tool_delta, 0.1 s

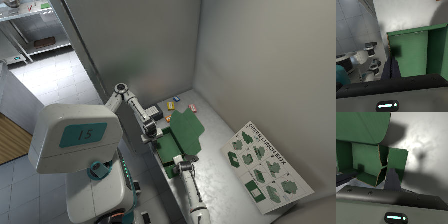R 13 1010 355, -15 92 35, 38 38 -84, 0. L -134 1014 504, 1 100 1, 91 -1 42, 2. Base. Camera 1066, -3 78 62, 100 4 0

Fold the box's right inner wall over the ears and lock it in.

R501506485503499501532 L499500511501500500498 B500500500
